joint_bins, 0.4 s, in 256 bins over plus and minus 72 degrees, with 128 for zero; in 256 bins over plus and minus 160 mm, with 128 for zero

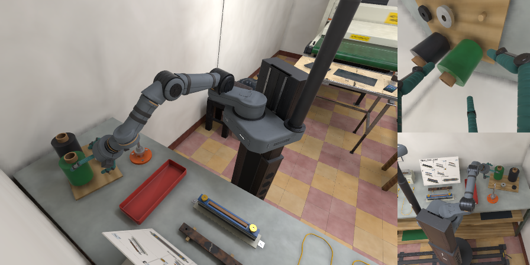R joints 53 -69 68 65 -85 42 9, 790 -112 153, 61 -41 -68, -56 37 -74, 128. Torso joints 878. Base. Camera 612 601 847, -33 -68 -66, -91 42 3

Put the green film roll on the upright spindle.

126 132 131 125 128 127 127 255 128 128 128 128
